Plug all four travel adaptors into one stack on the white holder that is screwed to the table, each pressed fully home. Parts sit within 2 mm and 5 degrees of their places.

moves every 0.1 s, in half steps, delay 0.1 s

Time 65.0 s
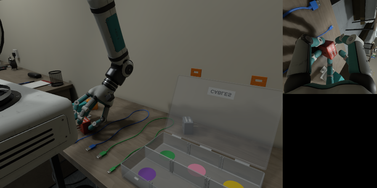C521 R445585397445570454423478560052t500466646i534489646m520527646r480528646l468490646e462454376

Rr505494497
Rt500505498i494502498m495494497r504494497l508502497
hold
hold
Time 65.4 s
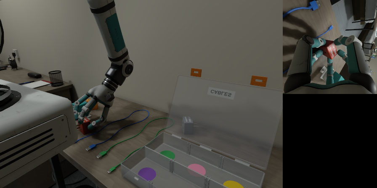C521 R445585397445570454423478560047t500468646i530490645m519525645r482525645l471491645e462454376

R498488499504496488500t500505498m495495498
R496478498510492473500
R493466501514490460500i495500499m495497499l506502498
R491458504518486453500t500506498m496498499
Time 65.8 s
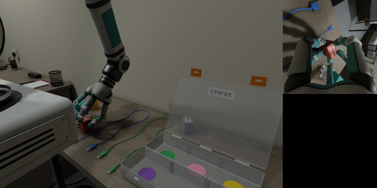C521 R445583398456578456418486556046t500468646i528491644m518523645r482525645l472491645e455445371

R488454510523484449500i497499499m497499499r504494497
R486454513525482448500l505502498
R482454517527482449500r503493497
R480454521531484451500
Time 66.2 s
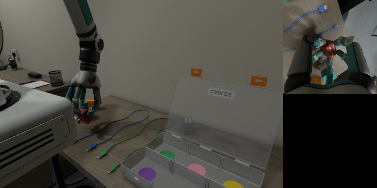C521 R444575400489593466412507546045t500468646i528491644m517523645r482525645l472491645e443434362

R478454525535484455500
R478456529540484458500
R476460533543486462500
R474464536545488467500
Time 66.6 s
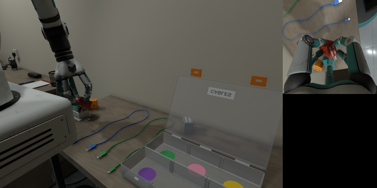C521 R439564408529596496413528540045t500468646i528491644m517523645r482525645l473491645e430424347

R473470538545490474500
R474478536545490479500i497498499
R477488535542492484500
R480498534541492487500
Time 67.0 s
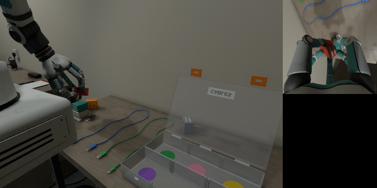C521 R434559417545584529415531543045t500468646i528491644m517523645r482525645l473491645e424423343

R481514531538494493500
R485526524531494496500
R491532513523496499500
R497530505514498499500t500506497i498498500m496500499r503492497l504503498
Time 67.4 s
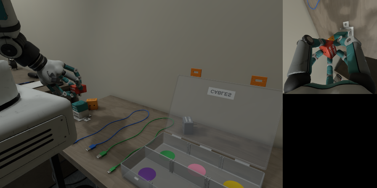C521 R430561423547573549415525546045t500468646i528491644m517523645r482525645l473491645e419426348

R500520500507498499500
R500508500
hold
hold
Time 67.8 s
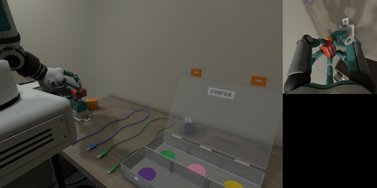C521 R430566425547570554414522546045t500468645i528491644m517524645r481525645l472491644e417429352

hold
R502498496
R502500492
R501502489
R499502488501500503500
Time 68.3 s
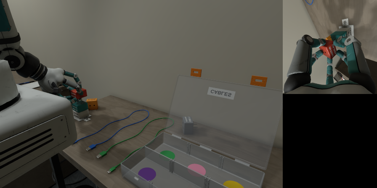C521 R430567424547570554414522546045t500468645i528491644m517524645r481525645l472491644e417429352

R500502491m498500500
hold
R501504498
R501506498
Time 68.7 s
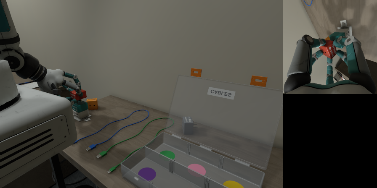C521 R430567423546570554414521546046t500468645i528491644m517524645r481525645l473491644e417429352

R501506498
R501504498
R501506498
R501508498
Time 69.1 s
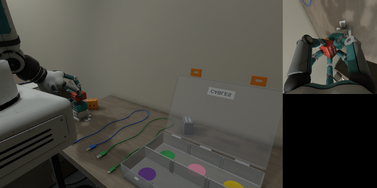C521 R430569423546570554414521546046t500468645i528491644m517524645r481525645l473492644e416430354

R501510498
R503510499t500507497i499498500r503491496l504502499
hold
hold
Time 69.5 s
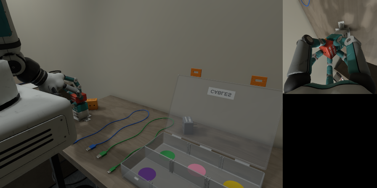C521 R430571423546570554414521546045t500468645i528491644m517524645r481525645l472491644e415431355

hold
R503498499t500503499i499499500m499500500r502495498l502501499
Rt500499500i499500500m500499500r500499500l501500500
R503494499i501500500m500501500r500501500l499500500
R503492499498500499500m500501500r499501500
R503486499493502501500t500499500i502499500m501502500l498499500
R499480497487504502500r499501500l498499500
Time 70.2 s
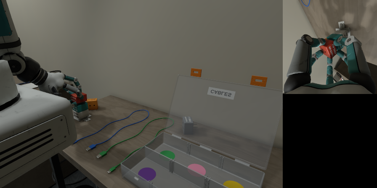C521 R430570423546571553414522546049t500467646i529491644m518524645r480527646l472491644e416430354

R497476494478506507500t500498500i502498500m501502500r498501500l497499500
R493474492473504513500i501499500r499501500
R491480491472502519500t500498500i503499501m502503501r499502500l496499501
R491486491474500523500i503499501m503504501l496498501
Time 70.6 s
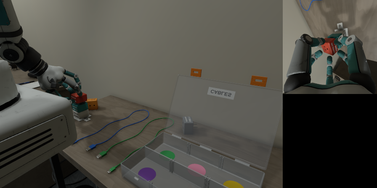C521 R429566422544580541414524545052t500465646i531489645m519526645r479528646l469490644e420427349

R493492492477500526500t500498501i504499502r499502501l496498502
R495498493481498528500r499502501
R497502494486498522500
R499504497492498516500t500499500i501500500l499500500
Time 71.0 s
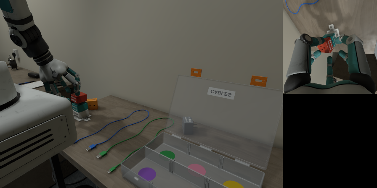C521 R426565420526593526410513541058t500463646i535488647m521530646r478530646l465488646e426424346

R499514497
R502522496
R502524496
R502524496499500502500
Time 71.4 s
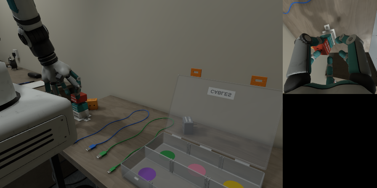C521 R426568420521595524409510540059t500462646i536488647m522530646r478530647l464488646e427425348

R503530495
R503536495l501501502
R503542495l502501504
R504546493494500503500
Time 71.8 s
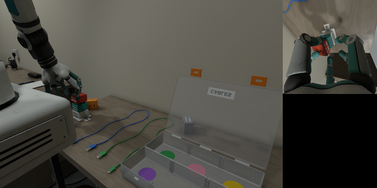C521 R426569420522594526409510540059t500462646i536488647m522530646r478530647l462486643e426426350

R506546492t500502499i496501499m499498499r502497499l499501504
Rt500506498i492503497m496494498r505493497l503503503
Rt500508497i489504496m494491497r507491496l506505502
Rt500507498m495493498
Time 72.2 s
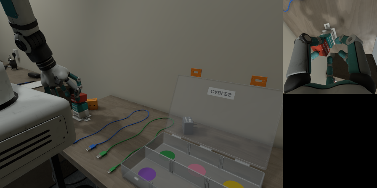C521 R425570420524593528409511540052t500463646i531490645m519527645r481526645l461485640e425426350

Ri496501499
R505542491t500506499r501498500l507503505
R505546491
R505550491t500504499i501500501m501501501r499500501l505503505
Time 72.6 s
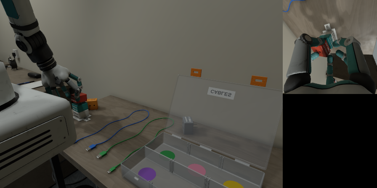C521 R426570420524593528409511541043t500465645i525492643m516521643r484522643l461486639e425426351

R505540496t500503499i503499501m502503501r498501501l503502505
R506542494t500502500i504499502m503504502r497502502l501501506
Ri504499502r497503502l500501507
R506540494t500502500i504499501m502503501l499501507
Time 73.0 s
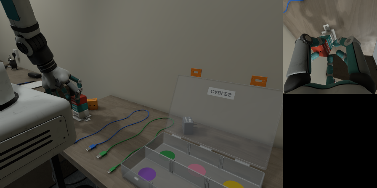C521 R426572420524593528409511541048t500464646i528491645m518524645r483524645l462486639e425427352

Rt500502500i503499501r498502501
Rt500501500m502502501
Rm501502501r499502501l498501508
Ri501499500r499502500
hold
Rm501501500
Ri501500500
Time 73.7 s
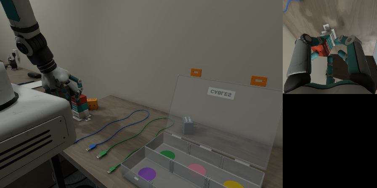C521 R426572420524593528409511541054t500463647i532489646m520528646r480528646l460485639e425427352

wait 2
R506508492l499502507
R506478494489502508500t500499499i503499500m502502500r498502500
R508464502491514509500t500496500i506498501m504505501r496505501
R511456510493528510500t500494501i508498501m504506501r495507501
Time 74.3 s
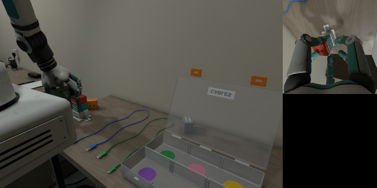C521 R426569420522594525410510542057t500463646i534489646m522529646r479529646l459487646e426425348

R515458528493544510500t500495500m503505500
R521462550493554512500
R529474565492560516500
R534488572488560519500
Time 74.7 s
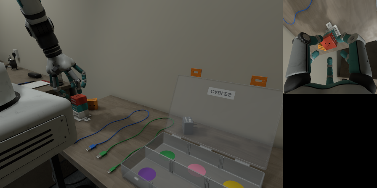C521 R430561428521597513429506570070t500457646i540487647m525535646r475534647l459487646e430427352

R534506572486558522500
R533520570485556524500
R528538558482550526500
R522548543481544528500
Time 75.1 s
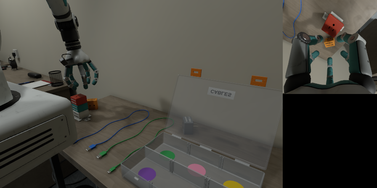C521 R436562442509600497459506591070t500457646i541487647m525535646r475535647l459487646e434435364

R515546524483534523500
R509534509487522516500
R502518501494512508500
R501506498
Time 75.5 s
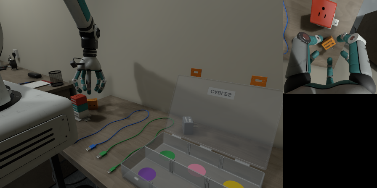C521 R439571448489598484482514597070t500457646i541487647m525535646r475535647l459487646e441448376

R499500497
hold
hold
R506512501500502500500
